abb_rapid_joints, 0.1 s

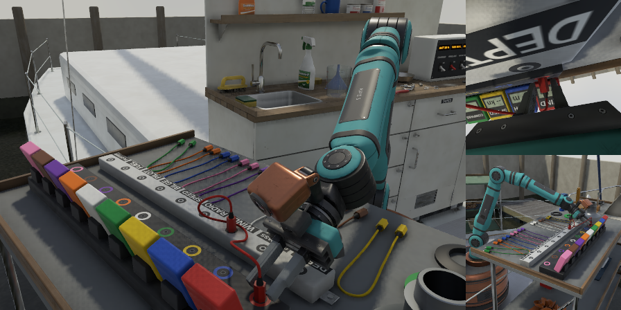R joints -3 15 98 -70 20 80, 968 -32 55, 83 -29 -48, 33 94 0, 29. Camera 1389 132 436, -83 -42 -37, -46 89 0
MoveAbsJ [-2.6,15.2,98.1,-70.1,20.5,80.1], vmax, fine, tool0;
g_MoveTo 28.5;

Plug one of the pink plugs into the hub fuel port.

MoveAbsJ [-2.8,14.6,98.5,-69.7,20.7,79.7], vmax, fine, tool0;
